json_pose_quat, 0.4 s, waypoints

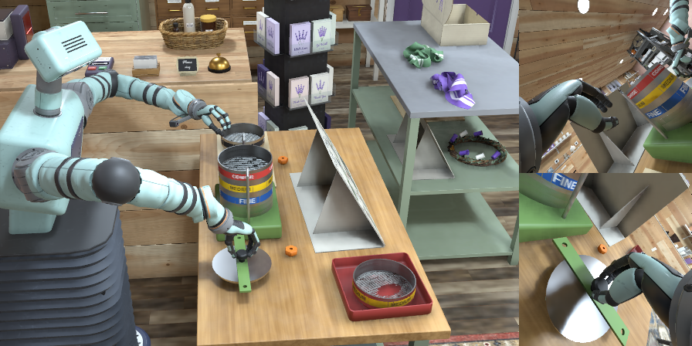R 528 -226 850, 0 0 -100, 96 29 0, 23, tips 13 22 104, 18 59 105, 3 58 105. L 500 228 965, 55 -61 -57, -38 43 -82, 19, tips 12 -24 104, 18 -55 105, 4 -55 105. Base. Camera 487 -1530 1847, 6 86 -51, 100 -7 -1
{"right": {"position": [0.528, -0.226, 0.850], "rotation": [0.000, 0.596, 0.803, 0.000], "gripper": 0.023, "thumb": [0.013, 0.022, 0.104], "index": [0.018, 0.059, 0.105], "middle": [0.003, 0.058, 0.105]}, "left": {"position": [0.500, 0.228, 0.965], "rotation": [0.166, -0.317, 0.828, -0.431], "gripper": 0.019, "thumb": [0.012, -0.024, 0.104], "index": [0.018, -0.055, 0.105], "middle": [0.004, -0.055, 0.105]}, "base": [0.000, 0.000, 0.000]}

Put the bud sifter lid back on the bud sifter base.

{"right": {"position": [0.527, -0.225, 0.863], "rotation": [0.000, 0.596, 0.803, -0.001], "gripper": 0.009, "thumb": [0.014, 0.037, 0.100], "index": [0.017, 0.049, 0.103], "middle": [0.003, 0.053, 0.104]}, "left": {"gripper": 0.020, "index": [0.018, -0.056, 0.105]}}
